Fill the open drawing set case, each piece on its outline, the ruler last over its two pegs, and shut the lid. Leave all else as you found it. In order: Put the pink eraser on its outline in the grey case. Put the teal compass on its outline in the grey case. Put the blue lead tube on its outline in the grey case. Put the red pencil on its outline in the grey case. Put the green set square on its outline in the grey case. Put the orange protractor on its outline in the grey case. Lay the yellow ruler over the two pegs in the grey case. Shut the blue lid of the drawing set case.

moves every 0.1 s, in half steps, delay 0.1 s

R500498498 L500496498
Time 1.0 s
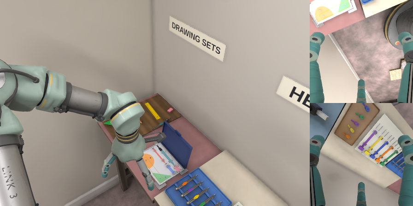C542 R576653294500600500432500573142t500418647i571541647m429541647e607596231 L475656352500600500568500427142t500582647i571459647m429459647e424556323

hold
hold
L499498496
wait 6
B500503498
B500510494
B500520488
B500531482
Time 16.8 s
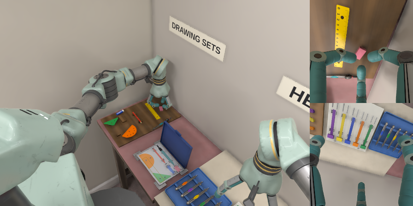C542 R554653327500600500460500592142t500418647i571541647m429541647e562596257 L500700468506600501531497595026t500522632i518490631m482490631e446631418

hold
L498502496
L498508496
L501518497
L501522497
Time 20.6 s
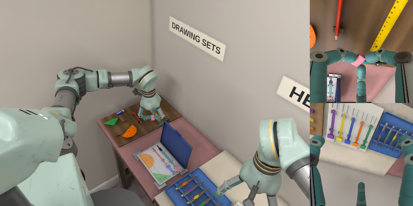C542 R554653327500600500460500592142t500418647i571541647m429541647e562596257 L488698444510599504518495598019t500517632i516491632m485491631e417626419

L450494359497480495500
L473496364499480494500
L514496371499480494500
L553500377499480494500
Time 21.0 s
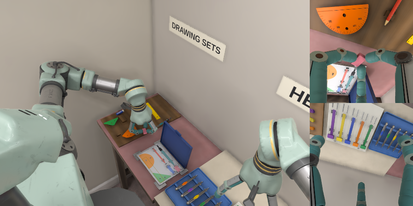C542 R554653327500600500460500592142t500418647i571541647m429541647e562596257 L481697423512599505507495600019t500517632i516491632m485491631e406618418

L584500383501478493500
L600500388501478493500
L606500389502478495500i495502497
L605500392502478495500
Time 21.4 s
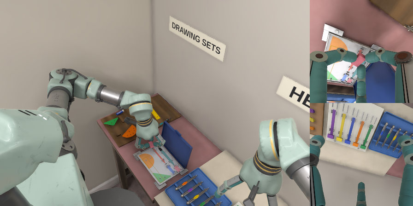C542 R554653327500600500460500592142t500418647i571541647m429541647e562596257 L490698405515599506496495600019t500517632i516491632m485491631e414628418

L599500398502480495500
L590502410502484495500
L572502428502488495500
L554506450
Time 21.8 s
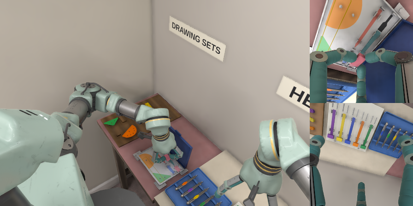C542 R554653327500600500460500592142t500418647i571541647m429541647e562596257 L505698390517598508485494599019t500517632i516491632m485491631e433641416

L536504469
hold
hold
hold
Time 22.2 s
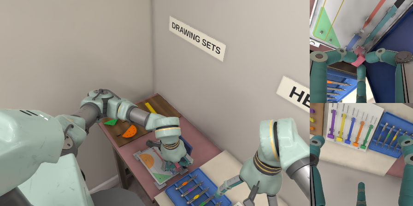C542 R554653327500600500460500592142t500418647i571541647m429541647e562596257 L513699384518598509482494598019t500517632i516491632m485491631e442646414

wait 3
L499498498
L499500498
hold
hold
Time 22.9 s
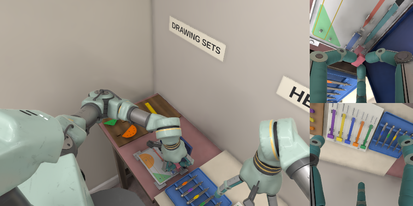C542 R554653327500600500460500592142t500418647i571541647m429541647e562596257 L513700384518598509482494598019t500517632i516491632m485491631e442646414

Lm503500499
hold
hold
L500506500498498501500
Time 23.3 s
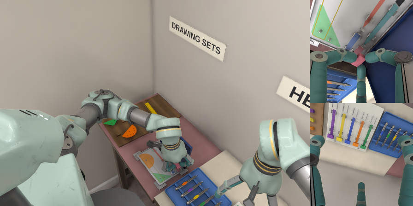C542 R554653327500600500460500592142t500418647i571541647m429541647e562596257 L513700384518598509482494598019t500517632i516491632m485491632e442646414

L503514501496496502500
L504522503494494501500i495502497
L504526503
L503524501
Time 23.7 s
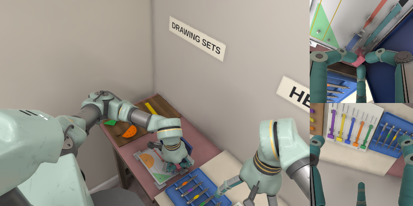C542 R554653327500600500460500592142t500418647i571541647m429541647e562596257 L513702384517598508480496598019t500517631i516491632m485491632e442647413

L500518500
Lt500499500
hold
hold
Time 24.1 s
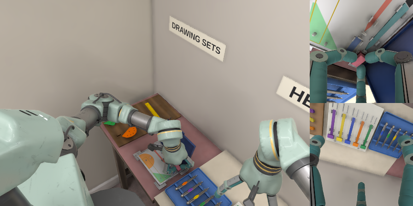C542 R554653327500600500460500592142t500418647i571541647m429541647e562596257 L514705384517598507480497598019t500517632i516492632m485491632e441649412

L498500501500490500500
L496500502498484501500i494501497e505496502
L496500502500484500500
hold
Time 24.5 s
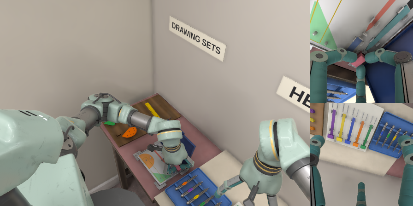C542 R554653327500600500460500592142t500418647i571541647m429541647e562596257 L513705384517598507476497597019t500516632i516492631m485490632e441649412

Lt500499499i497501498m503504498
hold
Li497501499
L498498501
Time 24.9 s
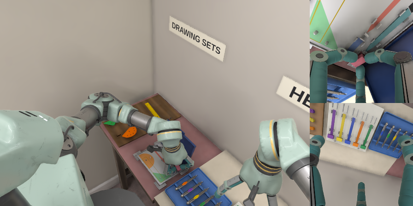C542 R554653327500600500460500592142t500418647i571541647m429541647e562596257 L513705384517598508473497596018t500515631i516492631m485489632e441649413

hold
L495490498500502500500
L486484496499506503500
L468482495498504505500
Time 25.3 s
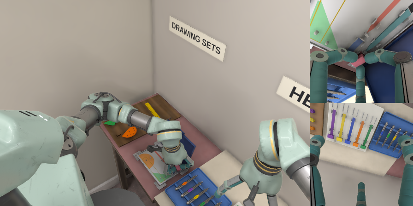C542 R554653327500600500460500592142t500418647i571541647m429541647e562596257 L513705384517598508473497596018t500516631i515493631m485489632e441648413

L446484493497498511500m503502498
L427490492496492514500t500501500i498500499m501500499
L417494491495488516500
L424502490494488515500m502499500
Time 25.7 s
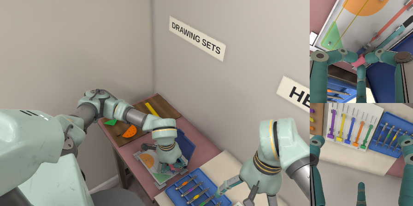C542 R554653327500600500460500592142t500418647i571541647m429541647e562596257 L505703384512599506473497596018t500516631i515493631m485491631e438646414

L436510492495490512500i499499500m501501500
L456514495t500500501
L473516497m501501499
L487510498t500499500i497501499m503501499
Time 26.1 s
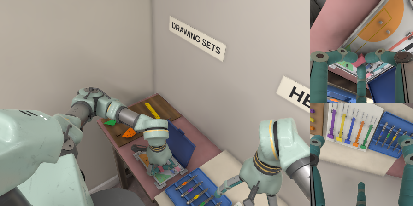C542 R554653327500600500460500592142t500418647i571541647m429541647e562596257 L496705383506600504468498595018t500517631i515492632m484492632e432644415

Lt500498499
Lt500499500i498501499
hold
Lm501501499
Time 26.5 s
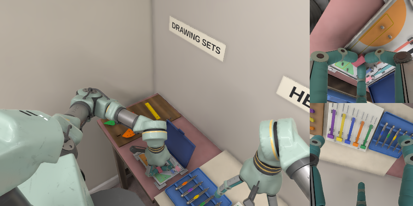C542 R554653327500600500460500592142t500418647i571541647m429541647e562596257 L495706383506600504468498595017t500516632i515492632m485492632e431645415

Li499500500m501500500
L499498498t500501500i501499500m499499500
L499498498500502500500t500503500i502498500m498498500
L501498497500506500500t500504500i504498500m496498500
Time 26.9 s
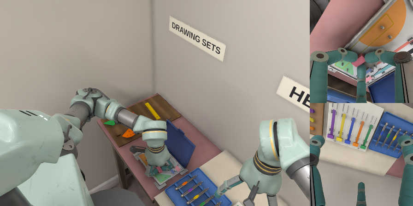C542 R554653327500600500460500592142t500418647i571541647m429541647e562596257 L495706383506600504468498595019t500516632i516492632m484491632e430645415

L501498497499518503500t500506500i505497500m495497500
L503498496498530505500t500505500
L504498495498540508500t500504500
L506498494498546508500i501499500
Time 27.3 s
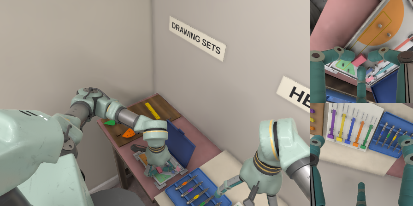C542 R554653327500600500460500592142t500418647i571541647m429541647e562596257 L495706383505600503477498597030t500523632i520489632m480488632e431645415

L506496494498548508500t500501501
L504496495497544506500
Li500499500
Lm500500501
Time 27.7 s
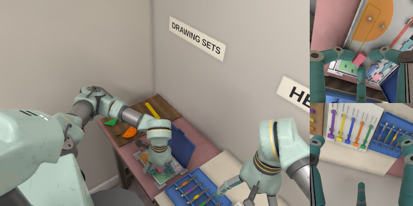C542 R554653327500600500460500592142t500418647i571541647m429541647e562596257 L496706382501600501501499600032t500524633i521488632m479488632e434643415

hold
L501498497500502500500
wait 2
Lt500495500i496502501m505503500
L502496499500502500500
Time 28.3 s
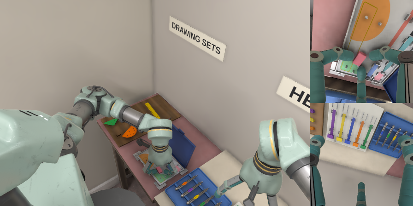C542 R554653327500600500460500592142t500418647i571541647m429541647e562596257 L496706382500600500505500600032t500524633i521488632m479488633e435643415

Lt500495500i496503500m505503500
Lt500500499i499501499m502501499
Lt500499498i496503497m504502497
Lt500498498i495503497m504502497
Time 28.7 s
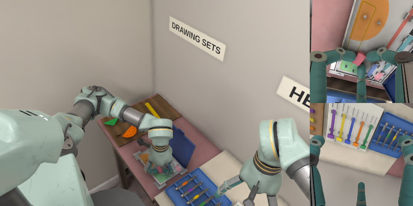C542 R554653327500600500460500592142t500418647i571541647m429541647e562596257 L496706382500600500506500600023t500519633i518490633m484491633e435643416

Lm504502498
Lm504502498
L498496496
L498488496
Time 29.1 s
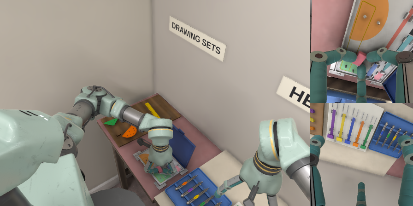C542 R554653327500600500460500592142t500418647i571541647m429541647e562596257 L496706382500600500506500600021t500520632i516491632m484491632e435643416

L501480497
L513472499502496499500
L529470502504490495500
L552474503506484490500
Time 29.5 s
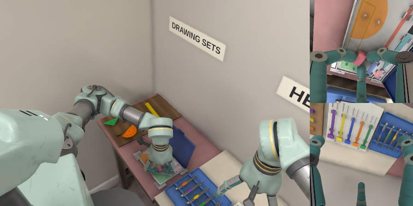C542 R554653327500600500460500592142t500418647i571541647m429541647e562596257 L497704382500600500506500600021t500520632i516491632m484491632e435642416

L569480505508478486500
L575486504509476484500
L573492503509478484500
L557498505
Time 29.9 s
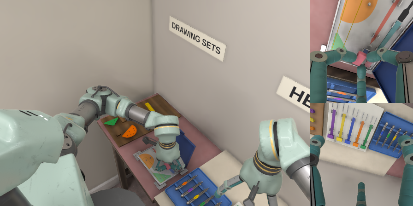C542 R554653327500600500460500592142t500418647i571541647m429541647e562596257 L506701383506600504496497600021t500520632i516491632m484491632e441643415

L540506503505490493500
hold
hold
hold
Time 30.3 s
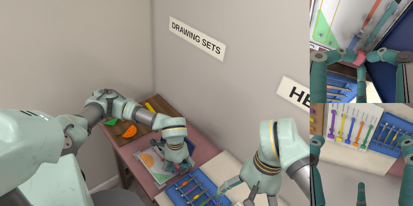C542 R554653327500600500460500592142t500418647i571541647m429541647e562596257 L513702384510599507489494599021t500520632i516491632m484491632e446646413

L501498497
hold
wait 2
L499504498
L501510497497500499500
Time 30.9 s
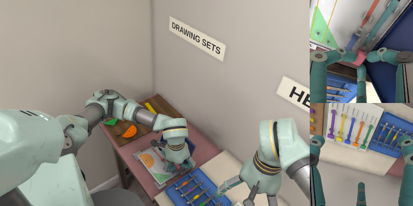C542 R554653327500600500460500592142t500418647i571541647m429541647e562596257 L514702384511599508489494599021t500520632i516491632m484491632e446646413

L501514497
L501514497
hold
L499504498
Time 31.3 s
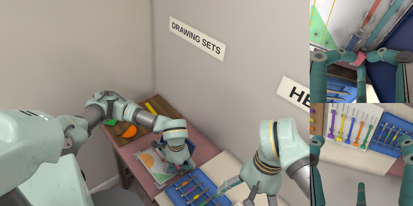C542 R554653327500600500460500592142t500418647i571541647m429541647e562596257 L514705384511599506489495599021t500520632i516491632m484491632e446647413

hold
hold
hold
Li498501500m502501499
Lt500501500i499500500m501500500
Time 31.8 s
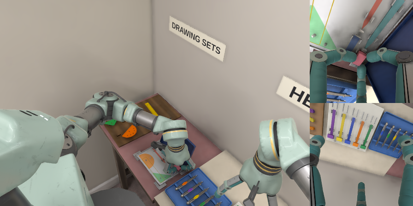C542 R554653327500600500460500592142t500418647i571541647m429541647e562596257 L514705384511599506489495599021t500520632i517491632m484491632e446647413

Lt500502500i501499500m499499500
Lt500503500i502499500m498499500
hold
hold
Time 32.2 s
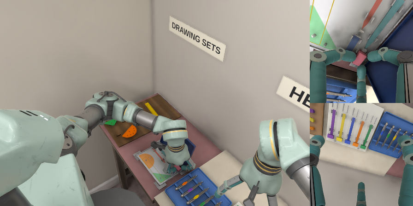C542 R554653327500600500460500592142t500418647i571541647m429541647e562596257 L514705384511599506489495599025t500522632i518490632m483491632e446647413

Lm499499500
Lt500499500m499499500
Li501499500
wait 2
L498486496i500501500m500501500
L495474498i499501500
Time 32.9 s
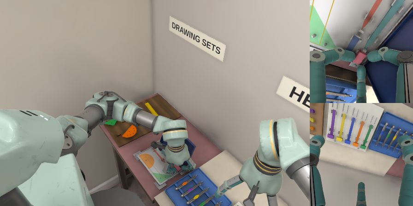C542 R554653327500600500460500592142t500418647i571541647m429541647e562596257 L514705384511599506489495599027t500522632i519489632m482490632e446647413

L486458508m499500500
L473452522
L450460550i500499500
L428472576
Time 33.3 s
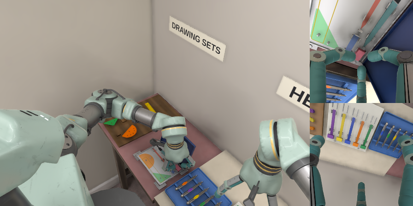C542 R554653327500600500460500592142t500418647i571541647m429541647e562596257 L513701385511599506489495599026t500522632i518490632m481490632e444645414

L412484598
L404490608
L402492613
L401492614
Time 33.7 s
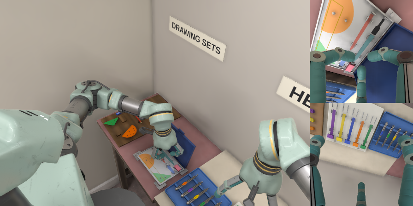C542 R554653327500600500460500592142t500418647i571541647m429541647e562596257 L502698398511599506489495599027t500522632i518489632m481490632e429637418

L404492612500504500500
L416492608501514502500
L446494596501540502500
L481496581502570504500
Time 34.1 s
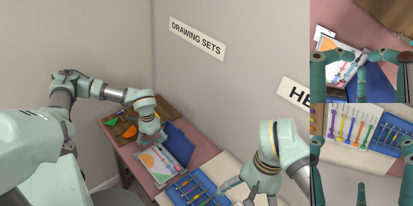C542 R554653327500600500460500592142t500418647i571541647m429541647e562596257 L487697415511599506491495599027t500522632i518489632m481490632e412625418

L514498567503598505500
L534498559504616507500
L544500556504626507500
L548498554504630507500
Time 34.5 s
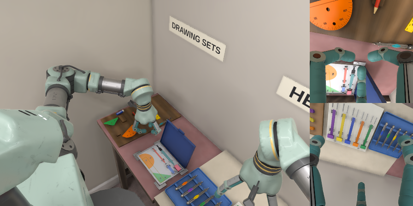C542 R554653327500600500460500592142t500418647i571541647m429541647e562596257 L486697426510599502531495595027t500522632i518489632m481490632e412623419

L549498553504630507500
L550498550504628507500
L548502546504614507500
L544504542503594505500
